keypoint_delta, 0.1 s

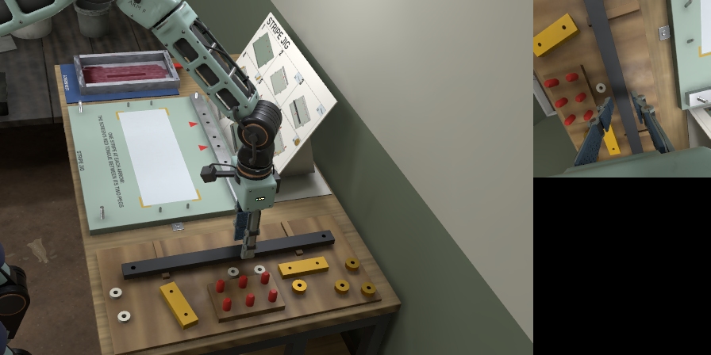R 59 886 883, 0 100 0, -32 0 95, 41. Base. Camera 943, 7 63 77, 99 -12 0

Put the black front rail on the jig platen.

R500505500
